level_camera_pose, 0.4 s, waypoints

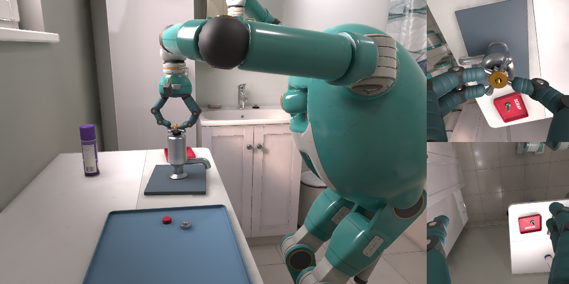R 82 45 1286, 0 100 0, 9 0 -100, 126, tips 0 -75 146, 12 74 147, -12 74 147. L -102 217 902, 0 100 0, -98 0 20, 30, tips 0 25 130, 12 -22 131, -12 -22 131. Base. Camera 374, 0 28 96, 100 0 0
R520511572500600500509500400126t500500500i500500500m500500500 L474554476500600500402500520030t500500500i500500500m500500500 B500500500

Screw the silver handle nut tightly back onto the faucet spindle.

L474553476500600500402500521031t500499500i500499500m500498500
